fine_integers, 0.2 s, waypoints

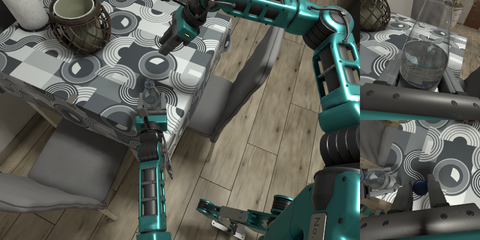R 554 -405 217, 53 25 -81, 44 -90 0, 30. L 545 -286 95, 45 -87 -17, -89 -46 0, 62. Camera 318 51 716, 15 -43 -89, -91 -41 4
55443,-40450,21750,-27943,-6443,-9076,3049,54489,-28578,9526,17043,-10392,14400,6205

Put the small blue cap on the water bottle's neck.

54563,-38116,25546,-26956,-8329,-8817,2067,54507,-28561,9525,17072,-10376,14367,5663
